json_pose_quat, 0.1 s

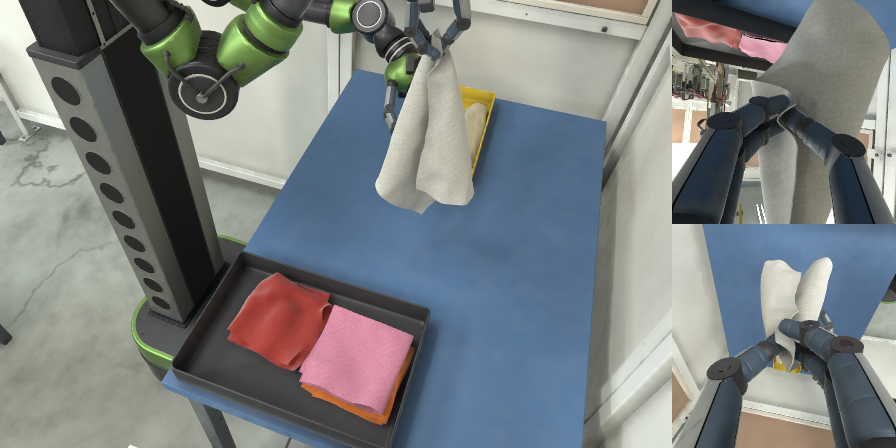R 552 -13 476, 14 13 -98, -96 -21 -17, 0, tips 0 -3 146, 12 4 146, -12 5 148. L 505 55 249, 27 -81 -51, 95 32 0, 0, tips 0 6 146, 12 -3 147, -12 -3 148. Base. Camera 689 -718 892, -25 60 -75, 92 39 0
{"right": {"position": [0.552, -0.013, 0.476], "rotation": [0.094, -0.779, 0.619, -0.015], "gripper": 0.000, "thumb": [0.000, -0.003, 0.146], "index": [0.012, 0.004, 0.146], "middle": [-0.012, 0.005, 0.148]}, "left": {"position": [0.505, 0.055, 0.249], "rotation": [0.400, 0.508, 0.706, -0.288], "gripper": 0.000, "thumb": [0.000, 0.006, 0.146], "index": [0.012, -0.003, 0.147], "middle": [-0.012, -0.003, 0.148]}, "base": [0.000, 0.000, 0.000]}

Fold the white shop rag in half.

{"right": {"rotation": [0.094, -0.779, 0.620, -0.015], "thumb": [0.000, 0.021, 0.131], "index": [0.012, -0.013, 0.138], "middle": [-0.012, -0.016, 0.137]}, "left": {"position": [0.505, 0.053, 0.250], "thumb": [0.000, -0.018, 0.132], "index": [0.012, 0.015, 0.137], "middle": [-0.012, 0.016, 0.137]}}
